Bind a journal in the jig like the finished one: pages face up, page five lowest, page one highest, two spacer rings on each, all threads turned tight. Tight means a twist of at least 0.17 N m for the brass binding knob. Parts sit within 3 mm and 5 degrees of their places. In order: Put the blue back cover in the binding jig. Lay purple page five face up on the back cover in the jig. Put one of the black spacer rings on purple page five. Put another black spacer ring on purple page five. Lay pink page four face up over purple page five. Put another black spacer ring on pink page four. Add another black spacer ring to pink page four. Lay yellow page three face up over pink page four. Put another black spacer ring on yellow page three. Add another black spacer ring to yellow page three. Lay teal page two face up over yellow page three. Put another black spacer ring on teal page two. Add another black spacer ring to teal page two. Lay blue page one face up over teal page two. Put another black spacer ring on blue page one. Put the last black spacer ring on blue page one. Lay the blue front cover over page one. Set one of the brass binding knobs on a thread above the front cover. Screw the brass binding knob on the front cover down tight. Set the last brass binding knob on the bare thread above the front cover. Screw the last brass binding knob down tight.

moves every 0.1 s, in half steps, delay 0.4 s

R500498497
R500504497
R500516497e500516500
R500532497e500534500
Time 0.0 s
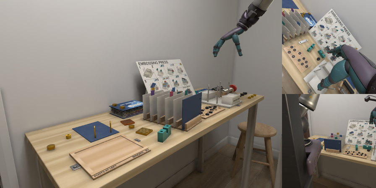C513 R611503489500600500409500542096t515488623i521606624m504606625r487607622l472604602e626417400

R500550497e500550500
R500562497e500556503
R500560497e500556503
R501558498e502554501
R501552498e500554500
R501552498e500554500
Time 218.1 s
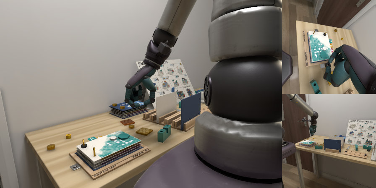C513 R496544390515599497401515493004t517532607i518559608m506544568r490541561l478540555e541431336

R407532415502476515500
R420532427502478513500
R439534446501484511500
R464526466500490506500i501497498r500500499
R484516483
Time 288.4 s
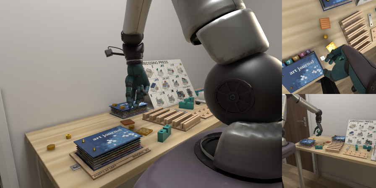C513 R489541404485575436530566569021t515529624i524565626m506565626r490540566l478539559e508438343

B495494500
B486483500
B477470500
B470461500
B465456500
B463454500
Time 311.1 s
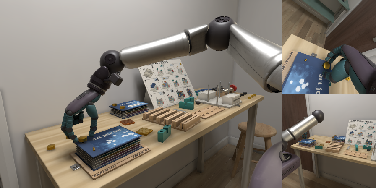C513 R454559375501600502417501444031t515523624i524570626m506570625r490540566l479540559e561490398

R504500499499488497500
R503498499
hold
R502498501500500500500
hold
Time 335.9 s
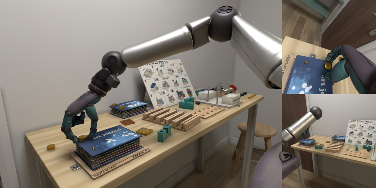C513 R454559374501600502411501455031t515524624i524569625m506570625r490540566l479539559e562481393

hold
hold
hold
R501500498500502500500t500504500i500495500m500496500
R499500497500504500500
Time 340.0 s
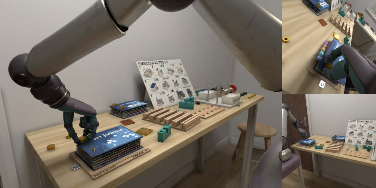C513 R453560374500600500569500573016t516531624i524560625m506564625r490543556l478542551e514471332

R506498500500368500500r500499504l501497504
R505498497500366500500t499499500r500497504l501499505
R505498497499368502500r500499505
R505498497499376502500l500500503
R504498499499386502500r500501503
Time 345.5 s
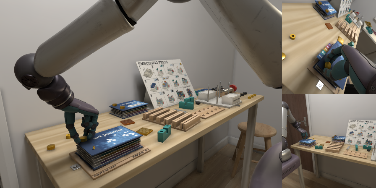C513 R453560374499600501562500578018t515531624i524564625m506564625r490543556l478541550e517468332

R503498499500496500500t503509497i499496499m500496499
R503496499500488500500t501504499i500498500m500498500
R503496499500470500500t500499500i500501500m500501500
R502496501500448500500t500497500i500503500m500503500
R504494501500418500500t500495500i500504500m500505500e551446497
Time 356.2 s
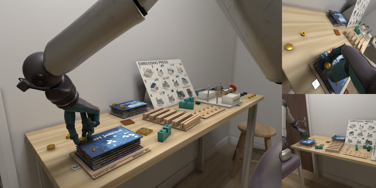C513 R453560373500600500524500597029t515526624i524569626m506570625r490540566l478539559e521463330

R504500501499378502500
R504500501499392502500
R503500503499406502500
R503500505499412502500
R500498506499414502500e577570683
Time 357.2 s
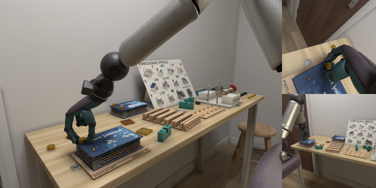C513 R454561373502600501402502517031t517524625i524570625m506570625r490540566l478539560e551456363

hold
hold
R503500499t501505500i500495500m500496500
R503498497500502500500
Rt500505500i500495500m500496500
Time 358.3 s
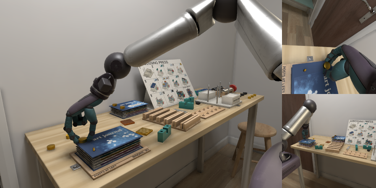C513 R454560374500600500400500492021t515529624i524565626m506565625r490540566l478539560e560468383

R503498499500540500500t504530488i498484495m499488494r500500497
R503498497500552500500t504528489r500500497l501501497
R503498497500560500500t506531487i496482494m500487494r500500497
R503498497500566500500t508534484i495481493m500485493r500500497l501500498
R503496499500568500500t511538481i495480492m499483492r500500497l500500498
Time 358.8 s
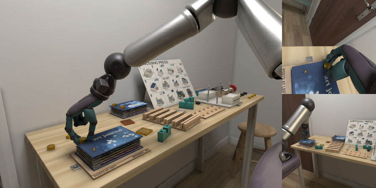C513 R454561374500600500400500500017t514531624i524563625m506562624r490540564l479539559e558465379

R503496499502570501500l500500498
R502496501502570501500r500501497l500500498e451488395
R502494501502570501500t512537481i497479491l500501498
R502494501502570501500
R500494500503570499500t512537481i496478491m502485492r499501499l500501499
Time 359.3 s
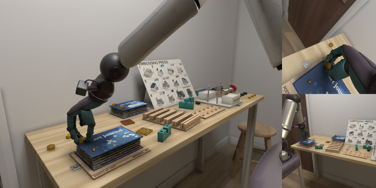C513 R454561373500600499408500540014t510532623i524562625m505562624r490540560l479539555e547452353

R498494499503568499500
R498494499503568499500i495476490r500501499l500501499
R501496498500568500500i497477491m501488494r500501499
R499496497500570500500
R499498497500570500500t507537481i500474489r500501499
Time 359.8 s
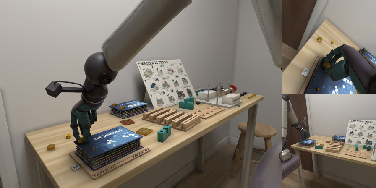C513 R454560374500600500443500582013t513533623i524564626m504559623r490541557l478541552e537452334

R497496497500570500500
R499496497500570500500
R499498497500568500500t505536482m499490495
R498500499500568500500i503473488m500498499
R496502499501568498500t504528486i504473489m500497499
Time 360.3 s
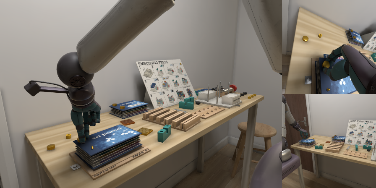C513 R454560374500600500484500599013t516533623i520565626m506558623r490542556l478542551e530455330

R495504496498564499500t506525488i500471489m500494498
R497506497499546497500t503517491i496491497m500490496
Ri495491497m500490496
R502500494t499481509i500508503m500508505r500499503l500499502
Rt498486509r500497511l501497509
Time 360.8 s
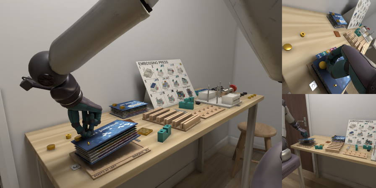C513 R454559374500600501538499592000t517555615i525548620m506551620r490543555l478542551e519465328

hold
R502498501500500500500t499487506i499501500m500503502
R503498499t501498500i498492497m500495498r500501500l500501500
Rt502510491i497485494m499488494r500500497l500500497
Rt503517486i496483493m499485492r500500497l501500497
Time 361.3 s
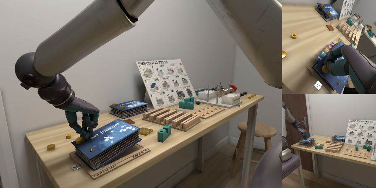C513 R454559374500600501552499585000t516556617i524556624m506553623r490541560l479540554e517467328

Rt503516487i496485494r500500497l501500497
Rt501510492i497490496m499491495r500500497l501501497
R499498497t495479508i499506504m498506505r500500499l500500499
R501494498t495479507i499505504m499505504r500500504l499500504
R501490496t498483506i499503502m502504503r500500503l500500503
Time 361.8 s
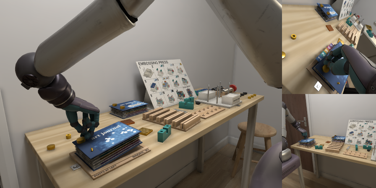C513 R454559375501600501552499585000t516560615i525552623m505551622r490540563l479539557e517467328

R499488496t498492503i498496499m501497499r500501501l500500501
R499486497t500501500i498495498
R501482498t501504500m500494497r500500499l500500499
R501482498t501504499i499497498r500500499
R503486499t501504499m500493496l500501499
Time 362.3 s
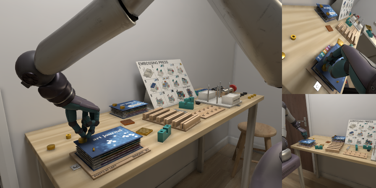C513 R454558374501600501552499585000t514544620i526557627m505556626r490540564l479539558e518466328

Rt501505499i499497499r499500499
Rt502506499i498496498m501496498l500500499
Rt502507498m501495497r500500499
Rm500495497r500501498l501500499
Rt501498501i500499500m499499500r500500497l501501498
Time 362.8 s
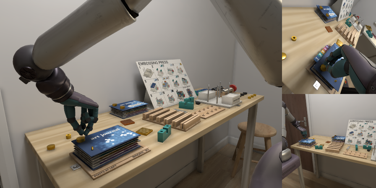C513 R453555374500600501552499585000t514545621i524552625m505553625r490541563l479540557e518465328

Rt500496501i501501500m499500500r500500497
R503498499500496500500t500495501m500501500r500501498
R503498499497486501500t500491502i501506501m501506501r500500501l501499501
R501498498497472501500t500484503i500514501m501514501r500500504l500500502
R501498498497450501500t500481501i500517500m500516500r500499503l501498503
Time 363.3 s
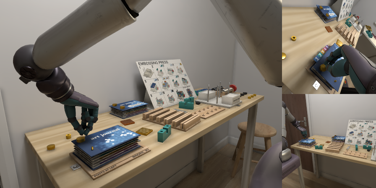C513 R454555374501600501552499585000t515545622i524553625m506554625r490541559l479541554e519465328

R503498499499428502500t500486500i499512499m500512499r500500502l501498503
R503498499499406502500m500506500r500500502l500499503
R504496499499390502500r500500502
R503496499500382500500r500500502
R503496497500378500500r500500502l500500501
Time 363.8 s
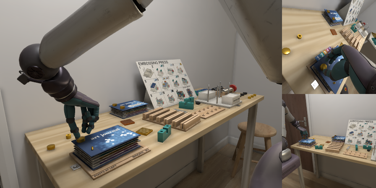C513 R453556374500600500535500594027t515526624i524569626m506568625r490540562l479539557e521463328

R503498497500378500500
R503498499499382502500
R502498501499392502500e564492599
R501496503499402502500
R501496503499408502500
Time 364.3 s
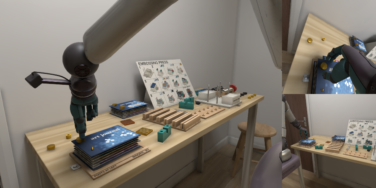C513 R453556374501600499456501590035t515522624i523572625m506572626r490540565l479539559e536452331

R499494502499410504500
R499494504499412504500
R499490504499432504500
R500490506497460503500
R501492503
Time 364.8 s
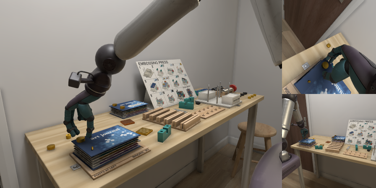C513 R453556373503600500406502535035t515522624i523572625m506572626r490540566l479539560e549451351

hold
hold
hold
R501502498500496500500
R501504498500490500500e504520526
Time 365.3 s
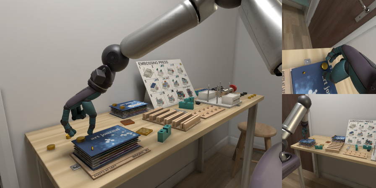C513 R453555374501600500400501498035t515522624i523572625m506572626r490540566l479539560e558461374

R501504498500484500500e506528535
R500504500500482500500
R500506500500484500500
R500510500499486502500
R501516498500490500500
R503520499
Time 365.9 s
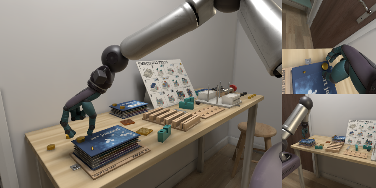C513 R453556373501600500400501494035t515522624i523572625m506572626r490540566l479539560e559464378

R503516499500498500500
hold
hold
hold
R502498501t500505501i500495501m500494500
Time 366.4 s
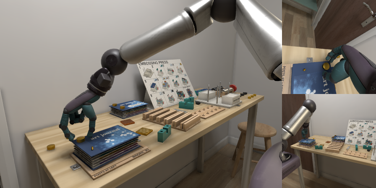C513 R452558373501600500401501484035t515522624i523572625m506572626r490540566l479539560e559468383

R501498503t500511501i500489501m500488500
Rt500503500i500497500m500498500
Rt501508498i500496498m500495498r500500499l500501499
Rt501514496i499493498m500493497r500500497l501501498
Rt502521493i499489497m499489496l501500497
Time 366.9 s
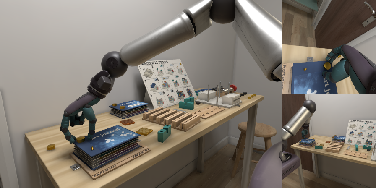C513 R452560373501600500401501484030t515524625i524569626m506569626r490540566l479539560e558469383

R504498499500502500500r500500497l501500497
R506498500500504500500t502513496i499493498m500495498r500500497
R508498500500508500500m500496499r500500497l500500498
R510498501500508500500r500500497l500500498
R510498503500508500500l500501498
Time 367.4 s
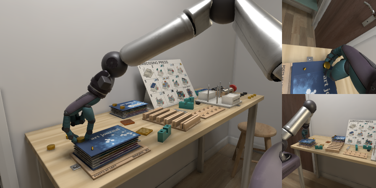C513 R452560374501600500401501484017t515531624i524564625m506562624r490540563l479539557e558469383

R510498503500508500500m500494498r500501497l500501498
hold
Rt502512497i498492498m500495498l500501498
Rr499501499
hold
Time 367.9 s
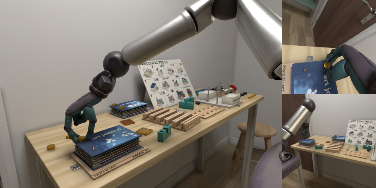C513 R454560374501600500401501490017t515531624i524565625m506562625r490541558l479540553e559467381

hold
R503498499r500501499l500501499
R503500499
hold
R502502501
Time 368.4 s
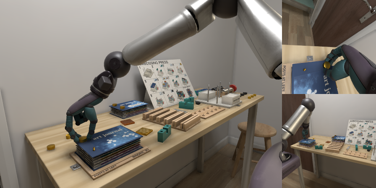C513 R454560374501600500400501491017t515531624i524565625m506562625r490542557l478541551e559466380

hold
hold
R503500499
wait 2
Rt501506498i499496499m500498499
Rt501500500i501500500m500499500
Rt500498500i500502500m500502500
Rt500496500i500504500m500504500
Rt500494500i499506500m500507500r500499502l500499501
Ri500505500m500506500r500497503l501497503
Ri500501500r500498506l500498504
Rr500499504l500500505
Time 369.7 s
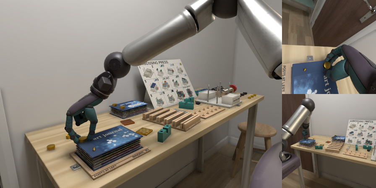C513 R454560374501600500400501491021t515529624i524566625m506564625r490543556l478542551e559466380

Rm501500500r500500503l501499505
Rr500500502l501499504
Rr500500502
Rr500500502
Rr500500502l500500501
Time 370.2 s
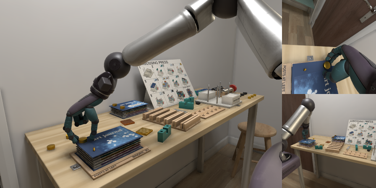C513 R454560374501600500400501491031t515524624i523570625m506570625r490540561l478540556e559466380

Rr500500502
hold
hold
R500500500500492500500
R500500500500484500500
R500500500500484500500
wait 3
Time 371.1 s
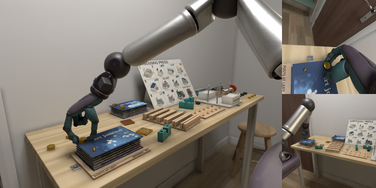C513 R454560374501600500400501490031t515524624i523570625m507570625r490540566l478539560e559466381

hold
Rt500504500i500495500m500496500
R503500499
Rt500504500i500494500m500496500
Rt500504500i500494500m500496500
Ri500499499m500496500
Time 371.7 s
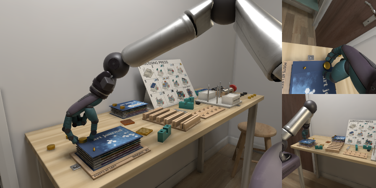C513 R454560374501600500401501483031t515524624i523570625m507570625r490540566l478539560e559470384

Rt500499500i500500499m500496500
R504500499500506500500m500498500
R503500499500514500500t502515496i499490498m499494498r500500499l500500499
R503500499502526501500t503529489i498484495m499488494r500500497l501500497
R503498499502534501500t504533486i497482494m499485492
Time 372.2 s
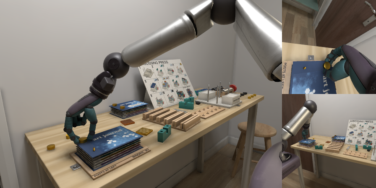C513 R454561374501600500401501483020t515528624i524565625m507563625r490540566l478539560e559470384

R503498499500540500500t505533486i497482494r500500497l501501497
R502498501500544500500t506527490i497485495m499489495r500500497
R502498501500548500500t508530487i497484494m499487494r500500497l500500498
R504498501502548501500t510534484i496483493m500485493r500500497l500500498
R504498501502548501500t511538481i496481492m500483491r500501497l500500498
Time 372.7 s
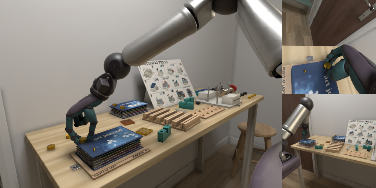C513 R454561374501600500400501498015t512531623i524562625m506561624r490540563l479539557e557464378

R502496501502546501500l500501498
R502496501500534500500r500501498l500501498
Rt512537482
hold
Ri496480492r499501499l500501499
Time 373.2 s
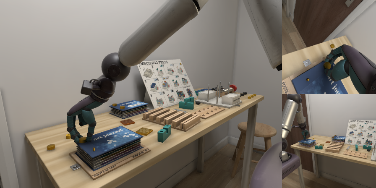C513 R454561374500600499405501531014t510532623i524561625m506562625r490540558l479540553e549454358

hold
hold
Rt512537481r500502499
hold
hold
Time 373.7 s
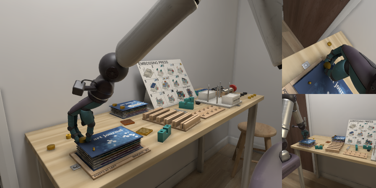C513 R454561374500600499409501542015t511532623i524562625m506561625r490541556l478541551e546451349

Rt508527489i497485494m499488494
Rt502508498i499495499m500496499r500499500
Rt500499500i500501500m500501500
Rt500497500i500503500m501503500
Rt501494500i500505500m500505500r500500501
Rt502490500i500510500m500510500r500500503l500499501
Rt502493501i500507500m500508500r500499503l501498505
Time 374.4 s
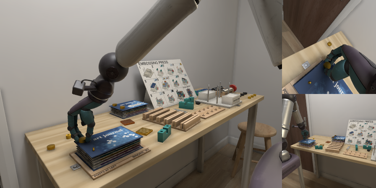C513 R454561374500600499409501542016t512531624i524562625m505562625r490543556l478542551e546451349

Ri500503500m501504500r500498506l500499504
Rt501500500r500500504l500499503
Rt501501500m500499500r500500503l501498503
Rr500500502l501499503
Rr500500502
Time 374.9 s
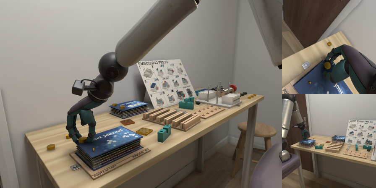C513 R454560374500600499409501542036t514521624i524572626m506572625r490542558l478540553e546451349

Rr500500502l500500502
Rr500500502
Rl500500501
Rr500499501
Rt500501500i500498500m500499500
R503498499500510500500t501504500
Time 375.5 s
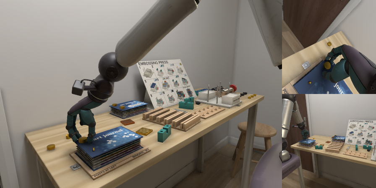C513 R454560374500600499409501542035t515522624i524572626m506572625r490541565l479539559e546451349

R503500499500524500500t501512498i499494499m500495499r500500498l500501498
R503498499502536501500t500505499i499497499m500498499r500500499l500501500
R502498501502538501500t500497500i500501500m500500501r500500501e471498437
R502496501502530501500t500493501m500502501r500500501
Rt500496501
hold
R502498501500502500500
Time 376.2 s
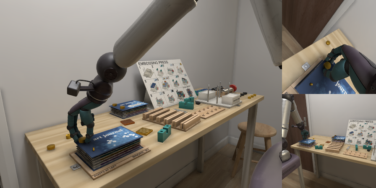C513 R454561374501600499414501551023t515529623i523568625m506568624r490540565l478539558e543451343

hold
hold
Rt500506500i500495500m500495500
hold
Rt500506500i500495500m500495500
